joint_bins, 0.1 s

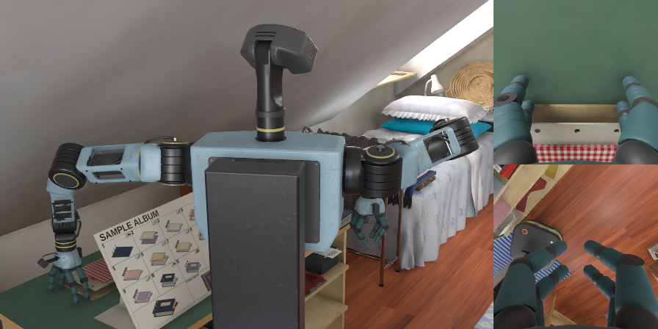R joints 101 44 -124 101 -87 62 -62, 469 -211 142, 0 0 -100, 42 -91 0, 20, tips 19 -18 131, 19 18 131, -19 18 131, -19 -18 131. L joints 79 95 -132 71 -71 43 33, 207 662 18, -7 3 -100, 43 90 0, 112, tips 19 66 131, 19 -66 131, -19 -66 131, -19 66 131. Torso joints 789. Base. Camera -1108 -234 850, 93 23 -29, 23 -97 -3

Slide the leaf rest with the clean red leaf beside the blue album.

128 128 128 128 128 128 127 46 128 128 128 128 128 128 128 128 128 128 128 128 128 128 128 129 127 128 129 255 128 128 128 128 128 128 128 128 128 128 128 128 128 130 127 128
